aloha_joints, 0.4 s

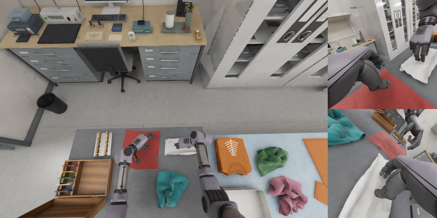R joints 1 -3 74 35 -78 -98, 345 -141 827, 0 0 -100, 1 100 0, 43, tips 15 18 124, 23 76 125, 5 76 125, -11 40 66, -27 37 59. L joints -13 -4 92 53 -48 -51, 374 82 890, 8 -47 -88, -86 42 -30, 43, tips 15 -18 124, 23 -76 125, 5 -76 125, -11 -40 66, -27 -37 59. Torso joints 687. Base. Camera 220 -2 1777, 41 -1 -91, -3 -100 0
[-0.233, -0.076, 1.600, 0.933, -0.832, -0.887, 0.45, 0.015, -0.018, 0.124, 0.023, -0.076, 0.125, 0.005, -0.076, 0.125, -0.011, -0.040, 0.066, -0.027, -0.037, 0.059, 0.020, -0.057, 1.296, 0.606, -1.355, -1.709, 0.45, 0.015, 0.018, 0.124, 0.023, 0.076, 0.125, 0.005, 0.076, 0.125, -0.011, 0.040, 0.066, -0.027, 0.037, 0.059, 0.687, 0.000, 0.000, 0.000]

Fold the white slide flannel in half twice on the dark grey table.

[-0.232, -0.076, 1.600, 0.934, -0.833, -0.887, 0.45, 0.015, -0.018, 0.124, 0.024, -0.076, 0.125, 0.005, -0.076, 0.125, -0.012, -0.040, 0.065, -0.027, -0.037, 0.059, 0.035, -0.051, 1.246, 0.624, -1.322, -1.728, 0.45, 0.015, 0.017, 0.124, 0.023, 0.076, 0.125, 0.005, 0.075, 0.125, -0.011, 0.040, 0.066, -0.027, 0.037, 0.059, 0.687, 0.000, 0.000, 0.000]
